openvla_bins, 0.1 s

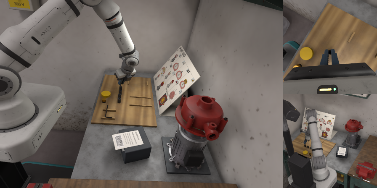R -124 -71 1048, -35 51 79, 80 -28 53, 8. Base. Camera 637, 11 -81 -58

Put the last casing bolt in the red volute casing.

128 125 126 128 128 128 1 128 128 128
